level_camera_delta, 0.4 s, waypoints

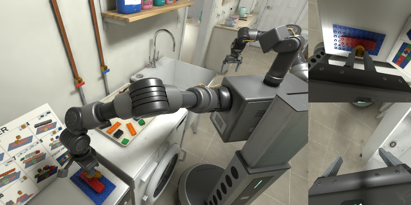R 608 591 1140, 0 100 0, -99 0 -15, 110. L -245 652 339, 0 100 1, -80 0 60, 25. Base. Camera 733, 2 63 77, 100 -3 0

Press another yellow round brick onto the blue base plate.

R501501500 L480510460499494500475 B500500500
